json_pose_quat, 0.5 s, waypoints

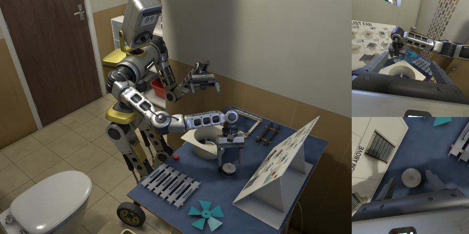R 610 -288 918, 16 -37 -92, -91 -42 1, 78. L 426 -53 1105, 41 -91 -10, -91 -41 -1, 110. Base. Camera 722 -1214 1810, -30 76 -58, 94 35 -1
{"right": {"position": [0.610, -0.288, 0.918], "rotation": [0.114, 0.825, -0.526, 0.172], "gripper": 0.078}, "left": {"position": [0.426, -0.053, 1.105], "rotation": [0.361, 0.620, -0.406, 0.566], "gripper": 0.110}, "base": [0.000, 0.000, 0.000]}

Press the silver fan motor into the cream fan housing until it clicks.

{"right": {"position": [0.610, -0.288, 0.881], "rotation": [0.115, 0.822, -0.530, 0.175]}, "left": {"position": [0.427, -0.053, 1.105]}}
